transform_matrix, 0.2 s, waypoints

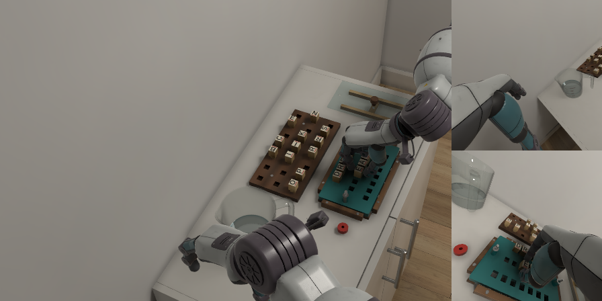R 599 55 47, 5 1 -100, 99 14 5, 10, tips 21 36 153, 23 78 154, 9 55 79. L 537 570 308, 0 1 -100, -100 0 0, 119, tips 22 14 152, 30 -130 154, 6 -130 154. Camera 138 923 1242, 48 -45 -75, -76 -64 -9
right matrix: -0.137 0.989 0.048 0.599 0.991 0.136 0.011 0.055 0.004 0.049 -0.999 0.047; gripper: 0.010; thumb: 0.021 0.036 0.153; index: 0.023 0.078 0.154; middle: 0.009 0.055 0.079
left matrix: -0.002 -1.000 0.001 0.537 -1.000 0.002 0.008 0.570 -0.008 -0.001 -1.000 0.308; gripper: 0.119; thumb: 0.022 0.014 0.152; index: 0.030 -0.130 0.154; middle: 0.006 -0.130 0.154

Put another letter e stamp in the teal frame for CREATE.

right matrix: -0.146 0.988 0.048 0.609 0.989 0.145 0.011 0.057 0.004 0.050 -0.999 0.066; thumb: 0.021 0.037 0.153; index: 0.023 0.080 0.155
left matrix: -0.001 -1.000 0.001 0.537 -1.000 0.001 0.008 0.570 -0.008 -0.001 -1.000 0.308
